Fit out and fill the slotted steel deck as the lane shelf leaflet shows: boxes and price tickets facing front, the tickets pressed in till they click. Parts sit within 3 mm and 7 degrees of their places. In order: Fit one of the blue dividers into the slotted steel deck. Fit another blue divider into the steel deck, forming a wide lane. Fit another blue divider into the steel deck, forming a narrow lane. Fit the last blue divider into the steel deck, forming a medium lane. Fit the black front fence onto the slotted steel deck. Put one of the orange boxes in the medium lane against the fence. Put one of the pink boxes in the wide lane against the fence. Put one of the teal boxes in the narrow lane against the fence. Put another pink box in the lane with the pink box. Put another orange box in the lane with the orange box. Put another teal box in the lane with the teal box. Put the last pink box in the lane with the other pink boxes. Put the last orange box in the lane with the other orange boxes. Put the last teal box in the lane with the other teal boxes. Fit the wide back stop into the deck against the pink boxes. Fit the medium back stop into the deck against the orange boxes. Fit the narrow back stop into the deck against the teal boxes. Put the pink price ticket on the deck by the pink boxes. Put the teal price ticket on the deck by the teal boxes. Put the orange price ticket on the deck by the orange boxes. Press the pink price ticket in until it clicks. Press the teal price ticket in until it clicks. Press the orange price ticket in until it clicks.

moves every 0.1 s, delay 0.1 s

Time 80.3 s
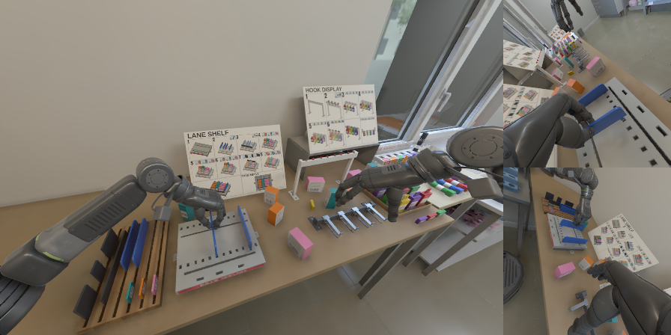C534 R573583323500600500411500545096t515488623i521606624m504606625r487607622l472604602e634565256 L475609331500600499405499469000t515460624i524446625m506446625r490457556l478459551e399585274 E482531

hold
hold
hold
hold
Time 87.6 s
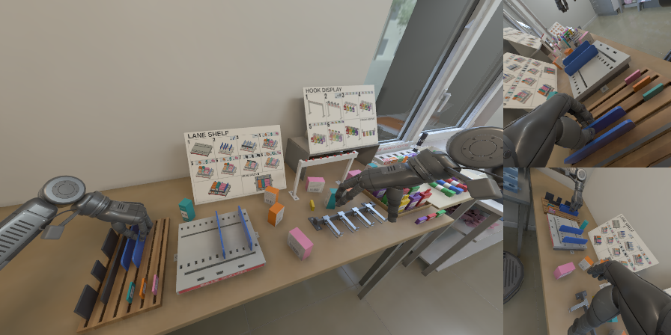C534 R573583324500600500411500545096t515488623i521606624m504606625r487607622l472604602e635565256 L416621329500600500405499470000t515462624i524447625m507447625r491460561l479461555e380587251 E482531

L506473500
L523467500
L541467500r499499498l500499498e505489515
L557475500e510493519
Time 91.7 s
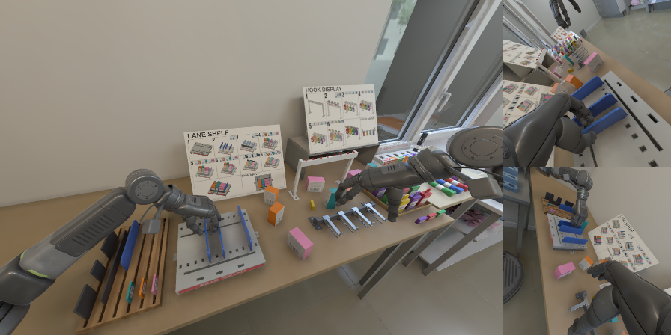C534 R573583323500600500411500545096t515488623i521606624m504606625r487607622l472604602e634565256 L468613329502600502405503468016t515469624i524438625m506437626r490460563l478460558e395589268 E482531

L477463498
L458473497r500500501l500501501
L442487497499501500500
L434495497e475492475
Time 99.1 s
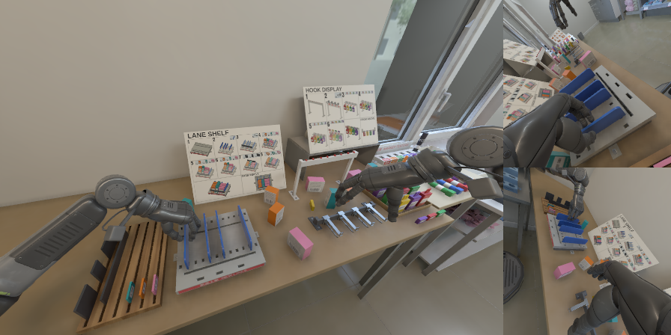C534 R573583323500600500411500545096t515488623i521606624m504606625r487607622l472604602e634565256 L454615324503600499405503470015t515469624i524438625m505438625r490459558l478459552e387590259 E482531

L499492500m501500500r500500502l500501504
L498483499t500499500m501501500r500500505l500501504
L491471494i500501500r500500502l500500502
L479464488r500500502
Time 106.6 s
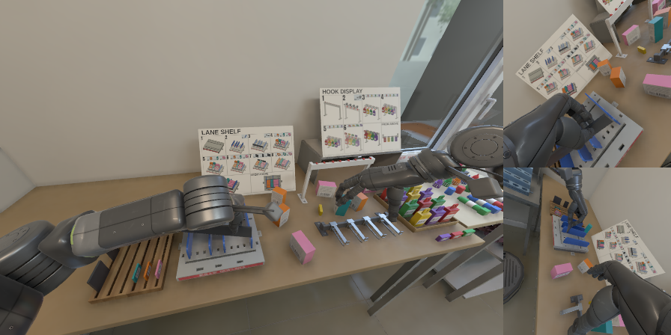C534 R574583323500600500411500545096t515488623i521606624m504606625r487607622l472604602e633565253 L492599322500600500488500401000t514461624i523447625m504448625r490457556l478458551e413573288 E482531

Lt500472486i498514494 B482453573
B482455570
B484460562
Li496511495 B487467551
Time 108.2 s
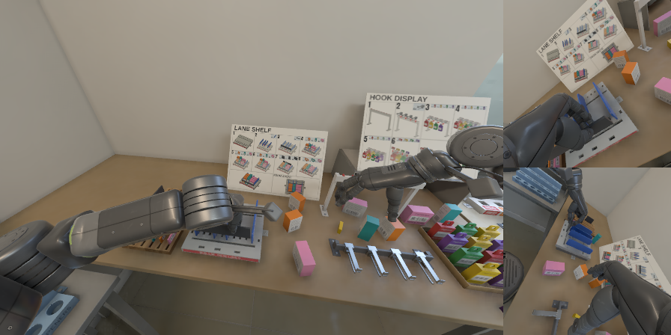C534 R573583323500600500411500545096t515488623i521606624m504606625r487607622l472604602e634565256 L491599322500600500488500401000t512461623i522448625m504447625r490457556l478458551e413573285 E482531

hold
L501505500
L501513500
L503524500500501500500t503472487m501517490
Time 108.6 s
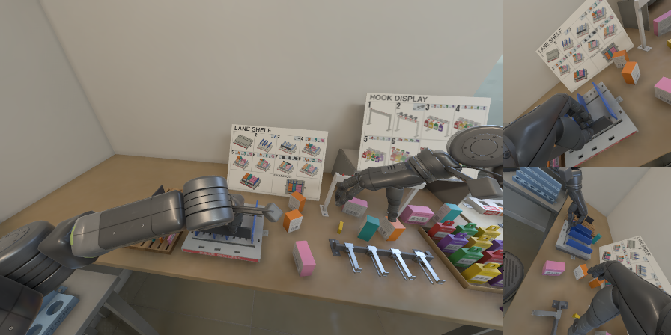C534 R573583323500600500411500545096t515488623i521606624m504606625r487607622l472604602e634565256 L492600322500600500488500401000t512461623i522448625m504447625r490457556l478458551e413573285 E482531

L504531500
L505528500
L504520500
L501509500
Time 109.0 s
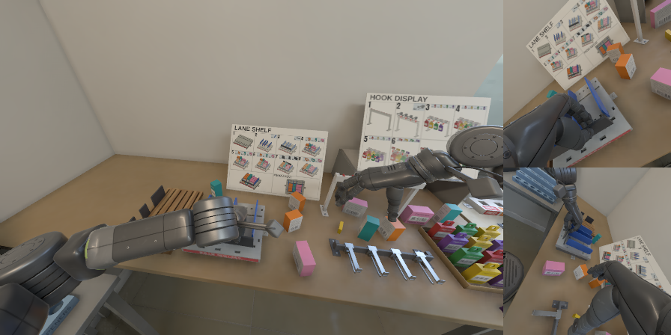C534 R573583323500600500411500545096t515488623i521606624m504606625r487607622l472604602e634565256 L494612322499600500487500401000t512461623i522448625m505447625r490457556l478458551e414581284 E482531

hold
L499499499
hold
hold
L501503505503498500500
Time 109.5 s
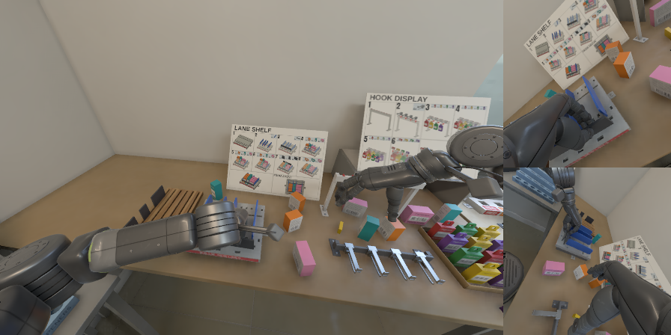C534 R573583323500600500411500545096t515488623i521606624m504606625r487607622l472604602e634565256 L494613322500600500487500401000t512461623i522448625m505447625r490457556l478458551e414581284 E482531

L503506509505497501500
L502509508505497501500
L501510503
L499511500
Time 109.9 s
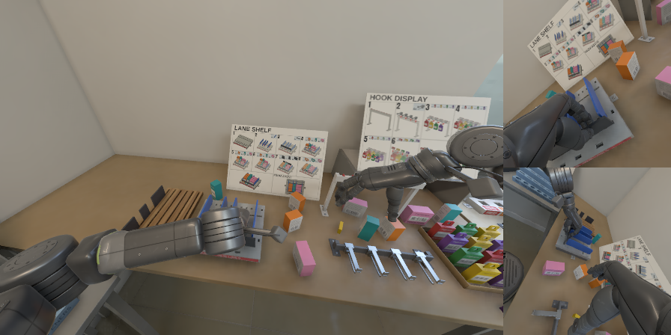C534 R573583323500600500411500545096t515488623i521606624m504606625r487607622l472604602e634565256 L495616325498600505490505401000t512461623i522448625m505447625r490457556l478458551e415582284 E482531

L499509500
L498508499
hold
L499507499
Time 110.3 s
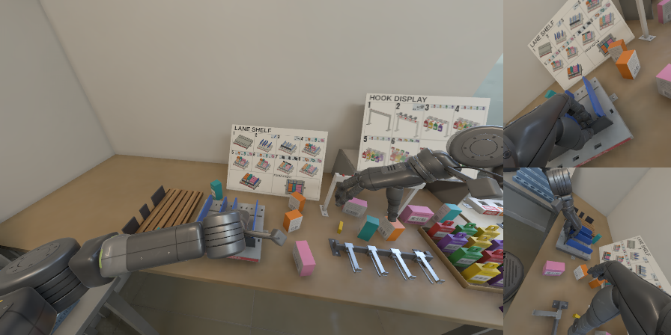C534 R573583323500600500411500545096t515488623i521606624m504606625r487607622l472604602e634565257 L495617325498600506491506401000t512461623i522448625m505447625r490457556l478458551e416584284 E482531

hold
hold
hold
hold
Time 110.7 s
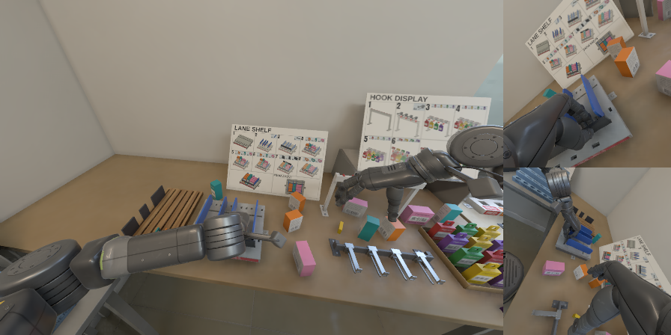C534 R573583323500600500411500545096t515488623i521606624m504606625r487607622l472604602e634565256 L495619325498600506491506401000t512461623i522448625m505447625r490457556l478458551e416585283 E482531

Rr500499500
Ri501500500m501500500r500480501l501492504
Ri502500500m502500500r501448487l503463506
Rr502437457l507439486
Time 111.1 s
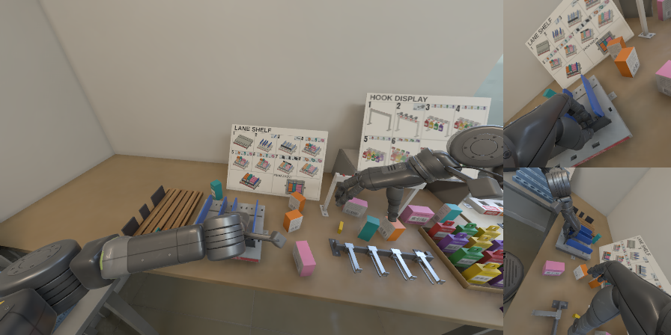C534 R573583323500600500411500545096t515488623i522605624m505606625r488583622l473592608e634565256 L495619325498600506491506401000t512461623i522448625m505447625r490457556l478458551e416585283 E482531

Ri502500500r502457447l506445457 Lt503472487i499512495
Rr502485460l504473453
Rr501499486l501496471
Rr500500498l500501493
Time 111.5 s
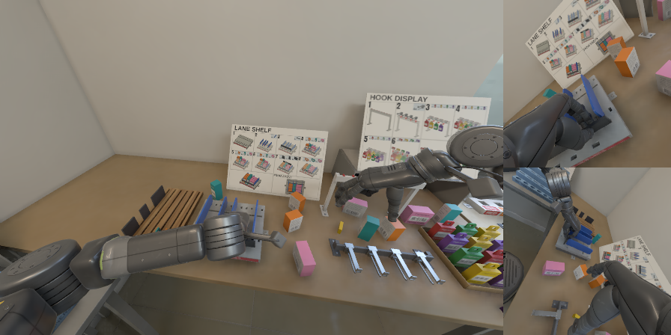C534 R573583323500600500411500545096t515488623i524605624m506606625r490540569l478539562e634565256 L495619325498600506491506401000t513461623i523448625m505447625r490457556l478458551e416585283 E482531

Rr500500497l501500497 Lt502478491i498509496m500513493
Rr500500498 Lt500492498i499503499m500505498
Rr500500498 Lt500501500i500499500m500499500
Rr500500499 Lt500501500i500498500
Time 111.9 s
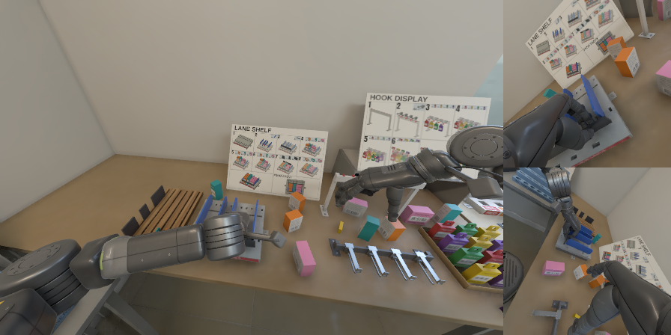C534 R573583323500600500411500545096t515488623i524605624m506606625r490540567l479539560e634565256 L495619325498600506491506401000t513462624i523447625m505447626r490457556l478458551e416585283 E482531

Lt500501500i500498500m500498500
Lt500502500i500498500m500498500
Lt501505499i500494500m500493499r500501501l500501501
Lt502506500i500494500m500493499r500501502
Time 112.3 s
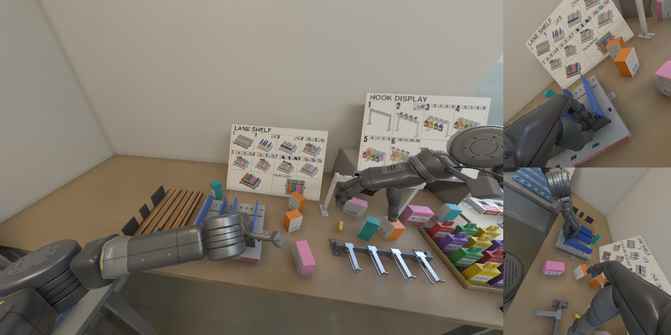C534 R573583323500600500411500545096t515488623i524605624m506606625r490540567l479539559e634565256 L495619325498600506491505401005t512465624i523445625m505444626r490457556l478458551e416585284 E482531

Lt502503500i501494500m501495499r500502506l501502505
Lm501498500r500501504l501501504
R500499500t500503501i500494501m500497500 L498498500r500502507l501502506
R506502502500498500500t500508501i500489501m500492500 L498491500
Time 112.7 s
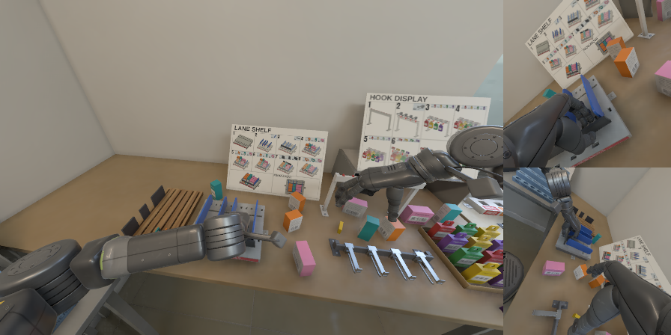C534 R573583323500600500411500545096t515488623i524605624m506606625r490540567l479539559e634565256 L495619325498600506491505401016t514469624i524438625m506438625r490459561l479460555e416585284 E482531

R514507505500495500500t500512501i500486501m500488500 L497483499r500501504l500501504e500488504
R528515510500491500500t500511500i500488500m500488500 L490473494500501500500e493483502
R542521515500487500500t500511500i500489500m500488500 L479468489500502500500r500500501e481482496
R552525518500485500500t500513500i500489500m500488500 L463471480499503500500e464486485
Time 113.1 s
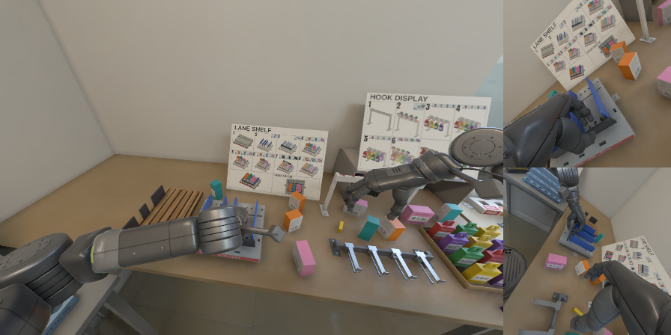C534 R583588327500600500406500535073t515502624i524587626m506591625r490540567l479539559e634565255 L491610323499600506489506401016t514469624i524438625m506438625r490460565l478461559e412579283 E482531

R556527519500483500500t500512500i500496500m500488500 L449479473499505500500
R557529520500482499500t500505500i500496500m500495500 L440485468499506500500
R556528520500482499500t500504500m500496500 L439486467499506500500
R554527520501483499500t500507499i500494499m500497499r500501499l500501499 L440486467498506500500
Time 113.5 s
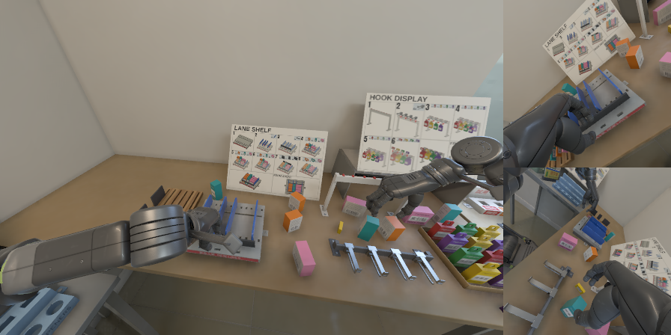C534 R603598334499600500401499515055t515512624i524581626m506581625r490540567l479539559e634564258 L473603313499600505483505402016t514469624i524438625m506438625r490460566l478461560e396577274 E482531

R549524518501484499500t500501500i500499500m501498500l500501500 L441487468498506500500
R537518513500488499500t500506500i500497500m500496500 L440487468498506500500e451487428
R524511509500492499500t500498500i500502500m500501500l500500501 L439487467498506500500e457483419
R511504505t500498500m500501500 L439486467499506500500
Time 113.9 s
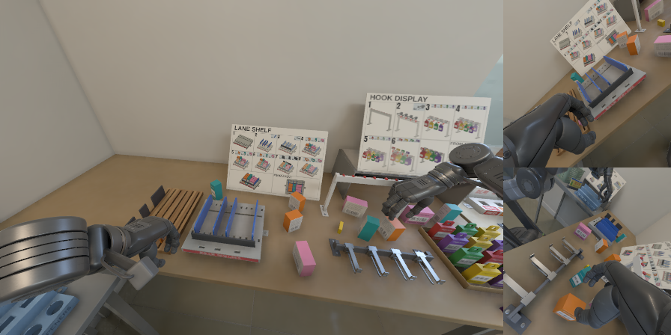C534 R621607340499600500400499496046t515517624i524578625m506578625r490541566l479540559e631562270 L450598300499600504475503403016t514469624i524438625m506438625r490460566l478461560e375574250 E482531

Ri500502500 L440487467499506499500
L440486467498506499500
L440486467498505500500
L440486468499505500500
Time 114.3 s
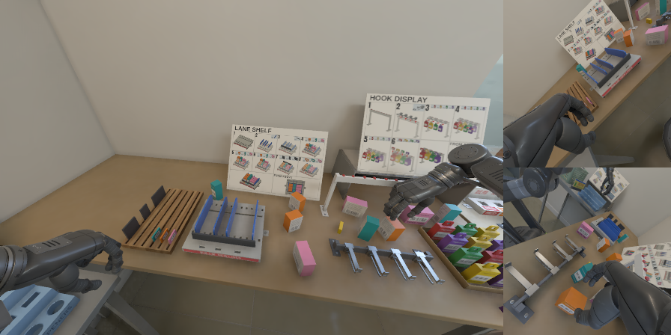C534 R623608342500600500400500494051t515514624i524580625m506580625r490541566l479539560e631561273 L427593287500600502468502405016t514469624i524438625m506438625r490460566l478461560e365566214 E482531

R499500500 L440487469499506500500
L439487468499506500500
L440487469499506500500e521485449
L443487470499506500500e519490462
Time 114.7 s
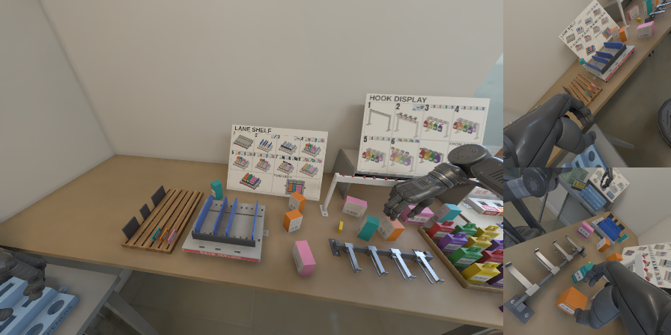C534 R623608341500600500400500494051t515514624i524580625m506580625r490541566l479539560e631561273 L404588275500600502461501408016t514469624i524438625m506438625r490460566l478461560e371556182 E482531

L449489474498506500500e513496475
L461492480498504500500
L475495488499503500500
L488498494
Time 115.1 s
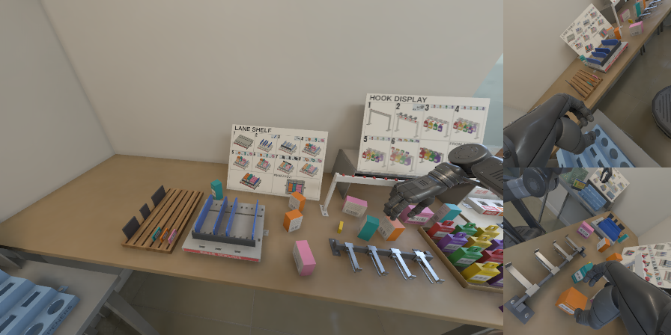C534 R623608342500600500400500494051t515514624i524580625m506580625r490541566l479539560e631561273 L386583265501600500455501411016t514469624i524438625m506438625r490460566l478461560e377553170 E482531

L495499499
hold
hold
hold
